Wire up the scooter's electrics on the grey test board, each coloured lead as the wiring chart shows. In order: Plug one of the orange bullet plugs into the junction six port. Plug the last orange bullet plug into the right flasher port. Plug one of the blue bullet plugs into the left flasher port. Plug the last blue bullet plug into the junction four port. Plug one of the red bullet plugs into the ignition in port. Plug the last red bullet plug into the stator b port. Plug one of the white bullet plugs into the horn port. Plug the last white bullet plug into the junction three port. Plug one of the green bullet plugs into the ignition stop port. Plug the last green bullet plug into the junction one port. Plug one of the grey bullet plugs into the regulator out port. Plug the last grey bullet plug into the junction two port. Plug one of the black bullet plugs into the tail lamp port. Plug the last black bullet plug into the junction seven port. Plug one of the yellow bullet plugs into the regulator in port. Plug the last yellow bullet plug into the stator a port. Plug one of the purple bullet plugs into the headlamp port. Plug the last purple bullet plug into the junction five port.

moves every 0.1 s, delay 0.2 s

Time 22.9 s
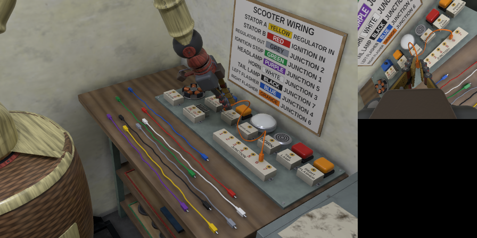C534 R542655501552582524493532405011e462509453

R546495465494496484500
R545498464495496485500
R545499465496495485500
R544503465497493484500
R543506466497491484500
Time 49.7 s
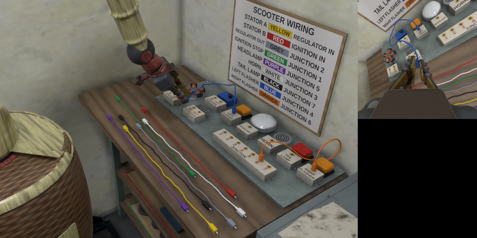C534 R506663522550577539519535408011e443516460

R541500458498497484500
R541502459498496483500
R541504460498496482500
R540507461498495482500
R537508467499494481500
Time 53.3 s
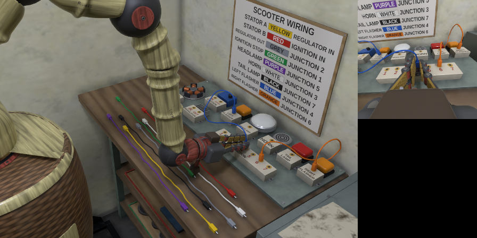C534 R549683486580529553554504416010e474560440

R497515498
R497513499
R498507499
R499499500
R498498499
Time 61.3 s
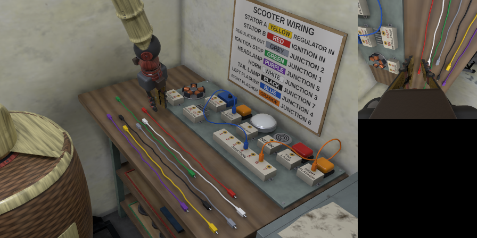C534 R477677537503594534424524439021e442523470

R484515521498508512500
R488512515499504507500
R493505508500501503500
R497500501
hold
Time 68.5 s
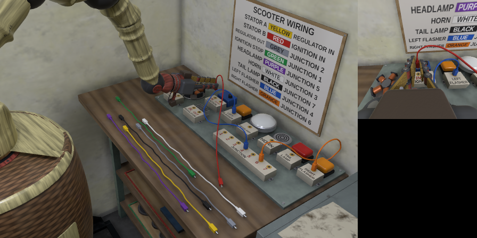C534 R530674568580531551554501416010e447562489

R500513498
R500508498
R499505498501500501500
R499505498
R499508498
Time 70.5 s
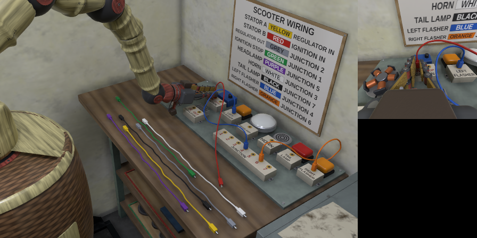C534 R530684568580530552554502416010e448570490

hold
hold
hold
R498498497499500501500
R491488491497500502500
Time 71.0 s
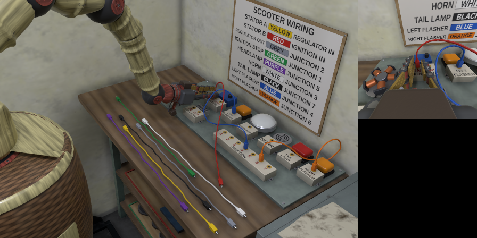C534 R530684567580530552554502416020e448571490

R484477485494500504500
R484469483489500505500
R489470485484501505500
R493473486481500506500
R495474487481498507500
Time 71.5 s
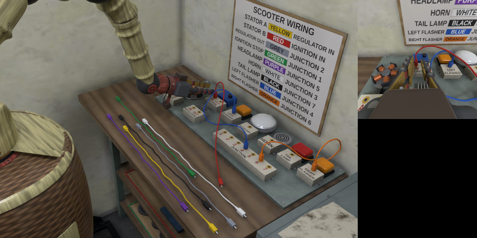C534 R524674561578543547554493416021e445552488

R496473484482495507500
R496472481483493507500
R496473477484491508500
R498474474485490508500
R499477471486488508500
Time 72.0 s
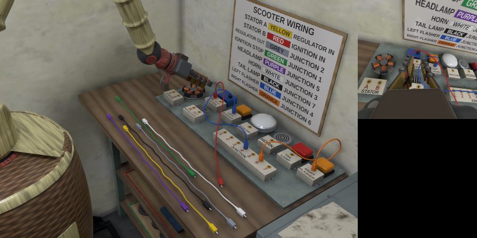C534 R522662553567564537564475427021e444528481

R500480469488487509500
R501483464490486510500
R502486460492485511500
R503491458494486511500
R504496457496488511500
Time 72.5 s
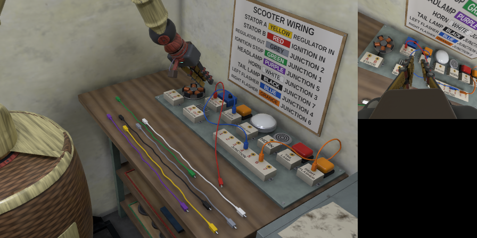C534 R521653537547581536583475450021e448512466

R504501453496489512500e507509463
R505506448495490514500
R507513447494490515500
R508521446491491515500
R507523449489492514500
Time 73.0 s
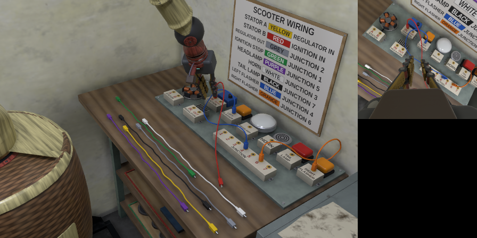C534 R524655513520591536595491469021e454514448

R507523454486492512500
R505523459484491510500
R504523465483491508500
R504522470482491505500
R503521474482491503500
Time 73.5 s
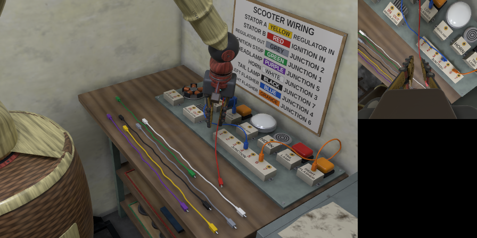C534 R527667491496599515599506485021e468522446

R502519478482490502500
R502518481482490501500
R502518483482489500500
R501517485483489499500
R500515487485490499500
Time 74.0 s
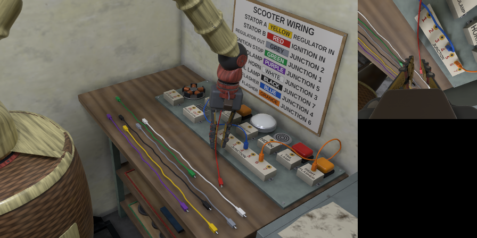C534 R529678480491598484600509501021e473534453

R500514488489494499500
R500510491494497499500
R500504495
hold
hold
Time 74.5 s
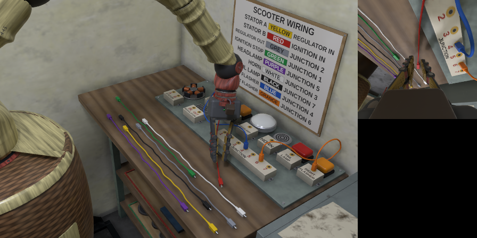C534 R530685474494594468599510509021e474542457

hold
R499499501
hold
R498499501
hold
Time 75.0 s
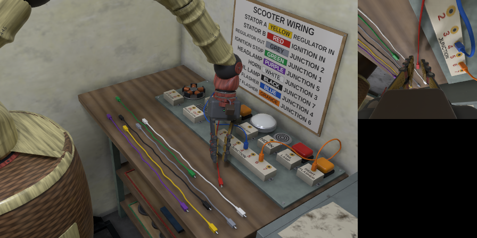C534 R530685474494594468599509509021e474542458

R498498501
hold
R499498500
R499500497
R500507482499498500500
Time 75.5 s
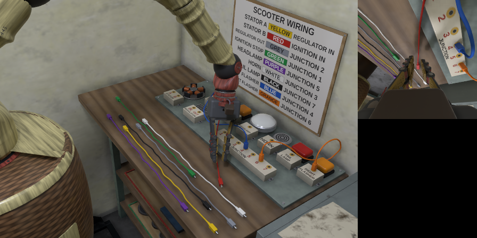C534 R529685475494594468599509509021e474542458

R500516466499497499500
R499520466499497499500
R499517479
R499512492
R498509498500500500500
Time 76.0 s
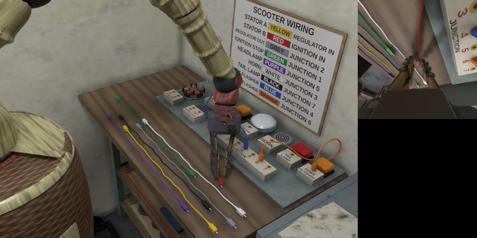C534 R530692463496594466599509512021e477545453

hold
R498502501500500500479
hold
hold
hold
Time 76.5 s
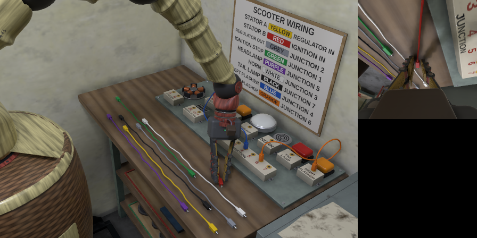C534 R530694462495594466599510512020e478547453

R500502501
hold
hold
hold
hold
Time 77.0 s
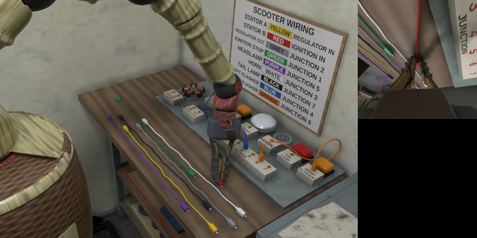C534 R529694462495594466599510512011e478547454

hold
R501493501503502498500
R501484503506505498500
R500479503509509499500
R497480502513512500500
R496483503515513500500
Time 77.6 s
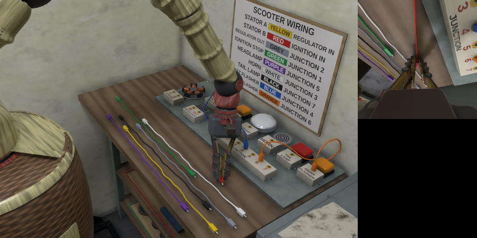C534 R530690464494596473600508506010e477541450

R496483506516514499500
R495483510516514499500
R494482513516513498500
R491481517516513497500
R489479522516513495500
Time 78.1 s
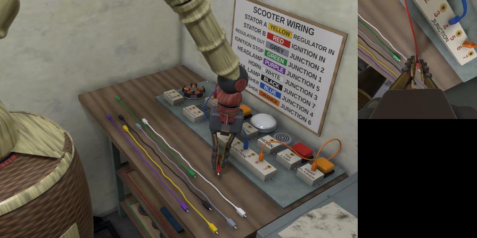C534 R528682467494600502599507485011e475530440

R485478531514512492500
R482476540512511490500
R479477547509509488500
R478479550506507488500
R477482552504506488500
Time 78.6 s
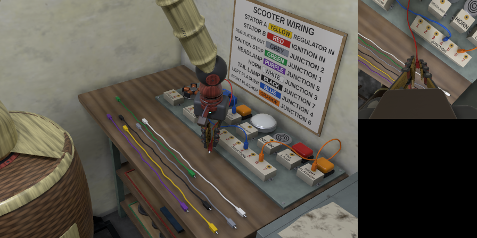C534 R521672484511597523594497465011e462518441

R478485553503506488500
R479488549502506489500
R482490545502505490500
R483492544503506491500
R481492548504507490500
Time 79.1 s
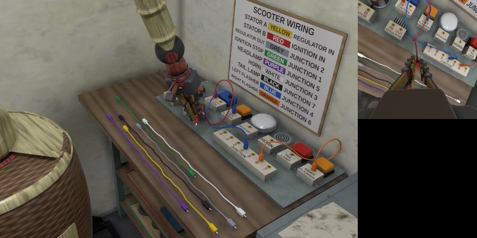C534 R510665509533591525587480455011e452509460

R478492551506509488500
R478494553509510488500
R480496552511511488500
R482499550513510489500
R484500546515509490500
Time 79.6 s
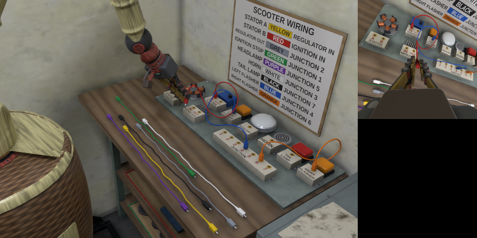C534 R500663536554579527573471438011e439514479

R487502541517508491500
R489503537519508492500
R491506533519506492500
R493506531519505493500
R494508527520503493500
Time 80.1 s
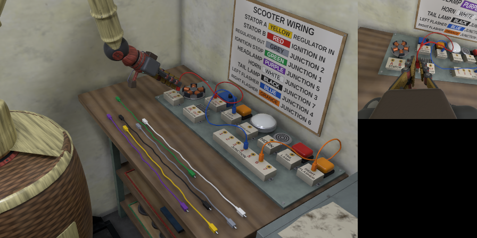C534 R493665557571560537558481421010e428528492

R497510523520502494500
R499512519520501494500
R502512515518500494500
R504513511514499496500
R505510506508499498500
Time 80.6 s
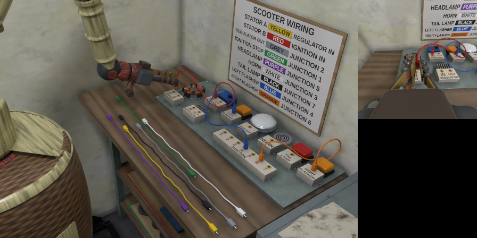C534 R492671570579537550553503415010e425548499

R504504502
R501499499501499499500
R500498498
hold
hold
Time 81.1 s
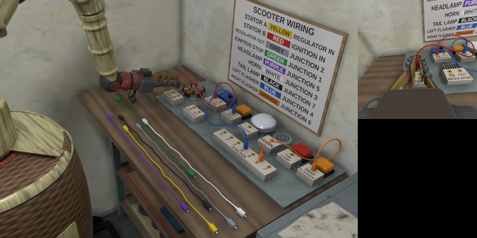C534 R493674572579531553554507416011e426554500

hold
R501507498499500500500
R501514498498501500500
R501515497
R500510499
R499506498
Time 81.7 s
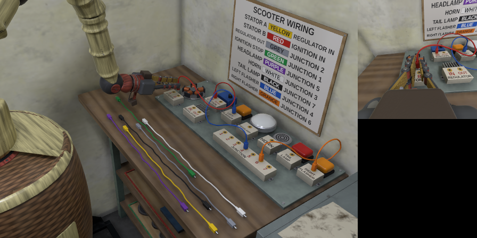C534 R493678571579532552553506416011e427559501

R499505498
R499506498
R499509498
R498512498
R498514498499499501500
